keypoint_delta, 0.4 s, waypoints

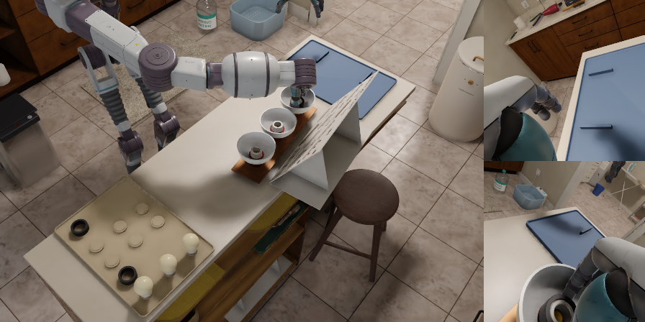R 204 1176 1240, 0 100 0, 30 0 95, 30, tips 21 21 153, 23 89 155, 9 54 93. L 226 1073 1640, 0 100 0, -99 0 14, 119, tips 22 22 148, 30 -138 149, 6 -138 150. Camera 1267, 0 78 63, 100 0 0

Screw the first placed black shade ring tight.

R497500499489499530511499475t501510499i501490498m500500493 L498499498500500500500500500t499501501
